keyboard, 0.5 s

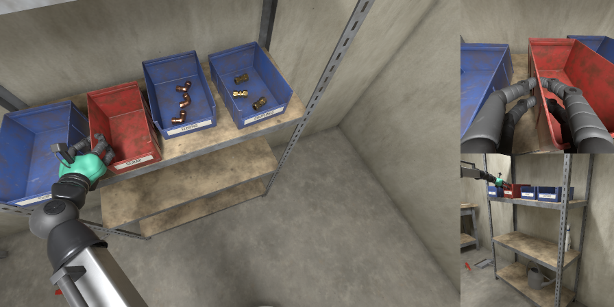R -376 501 288, -17 40 90, 97 -7 21, 0, tips 18 -6 145, 18 6 146, -18 6 146, -18 -7 146. Camera 1097, -1 89 45, 100 1 0

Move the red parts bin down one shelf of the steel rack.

> d17 r18 s72 i5 l1 thumb 0 -2 1 ring 0 -1 1
